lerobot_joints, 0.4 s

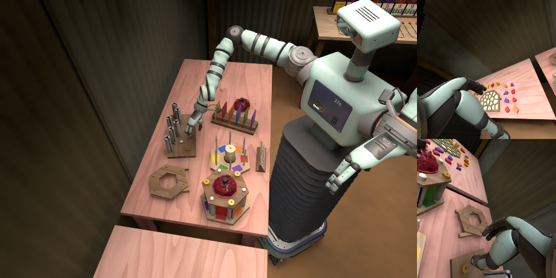R joints 84 78 -109 103 69 -28 56, 502 -324 1061, 0 0 -100, 97 26 1, 41, tips 13 12 104, 20 66 105, 6 66 105. L joints 120 86 -69 86 141 -121 71, 422 342 1529, 0 0 -100, -100 0 0, 81, tips 13 10 103, 18 -89 104, 3 -90 105. Torso joints 412. Base. Camera 791 481 1987, -27 -60 -76, -90 44 -3
{"right_j1.pos": 83.9, "right_j2.pos": 78.0, "right_j3.pos": -108.9, "right_j4.pos": 102.5, "right_j5.pos": 69.1, "right_j6.pos": -27.7, "right_j7.pos": 56.3, "right_grip.pos": 51, "right_thumb_x.pos": 13.1, "right_thumb_y.pos": 11.9, "right_thumb_z.pos": 104.3, "right_index_x.pos": 19.9, "right_index_y.pos": 65.8, "right_index_z.pos": 105.2, "right_middle_x.pos": 5.5, "right_middle_y.pos": 66.1, "right_middle_z.pos": 105.1, "left_j1.pos": 119.7, "left_j2.pos": 86.1, "left_j3.pos": -68.9, "left_j4.pos": 86.4, "left_j5.pos": 140.6, "left_j6.pos": -121.3, "left_j7.pos": 71.2, "left_grip.pos": 100, "left_thumb_x.pos": 12.7, "left_thumb_y.pos": 10.3, "left_thumb_z.pos": 103.3, "left_index_x.pos": 17.8, "left_index_y.pos": -89.0, "left_index_z.pos": 104.3, "left_middle_x.pos": 3.5, "left_middle_y.pos": -89.5, "left_middle_z.pos": 105.2, "t1.pos": 411.7, "forward.pos": 0.0, "left.pos": 0.0, "turn_left.pos": 0.0}

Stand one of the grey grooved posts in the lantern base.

{"right_j1.pos": 83.2, "right_j2.pos": 67.8, "right_j3.pos": -110.2, "right_j4.pos": 77.8, "right_j5.pos": 88.7, "right_j6.pos": -27.0, "right_j7.pos": 46.0, "right_grip.pos": 50, "right_thumb_x.pos": 13.2, "right_thumb_y.pos": 13.3, "right_thumb_z.pos": 104.2, "right_index_x.pos": 20.2, "right_index_y.pos": 66.1, "right_index_z.pos": 105.4, "right_middle_x.pos": 5.5, "right_middle_y.pos": 65.6, "right_middle_z.pos": 105.0, "left_j1.pos": 119.7, "left_j2.pos": 86.1, "left_j3.pos": -68.9, "left_j4.pos": 86.4, "left_j5.pos": 140.6, "left_j6.pos": -121.4, "left_j7.pos": 71.2, "left_grip.pos": 100, "left_thumb_x.pos": 12.7, "left_thumb_y.pos": 10.3, "left_thumb_z.pos": 103.3, "left_index_x.pos": 17.8, "left_index_y.pos": -89.0, "left_index_z.pos": 104.3, "left_middle_x.pos": 3.5, "left_middle_y.pos": -89.5, "left_middle_z.pos": 105.2, "t1.pos": 411.7, "forward.pos": -0.1, "left.pos": 0.1, "turn_left.pos": 0.0}
